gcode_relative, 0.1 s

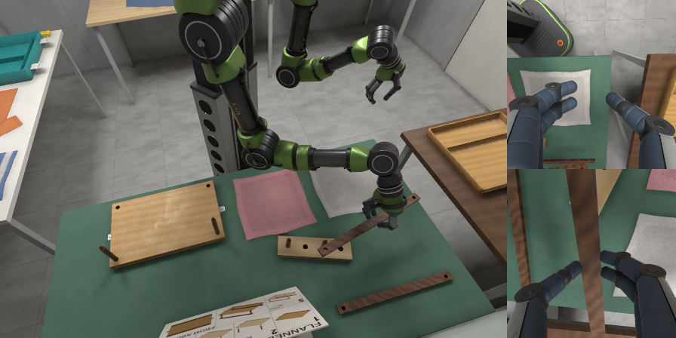R 563 -116 960, 0 -1 -100, -90 43 0, 21, tips 0 -20 145, 12 18 146, -12 18 146. L 376 298 1066, 0 0 -100, 72 70 0, 36, tips 0 27 145, 12 -26 147, -12 -26 146. Base. Camera 516 -643 1773, -38 46 -80, 81 59 -4

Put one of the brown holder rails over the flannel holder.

T1 G91 G1 X-0.1 Y-0.6 Z0.2 A0.0 B0.0 C0.0 S6.1
T2 G91 G1 X-0.5 Y-0.6 Z0.4 A0.0 B0.0 C0.0 S35.9
M100 (base) -8.2 -12.9 -1.1
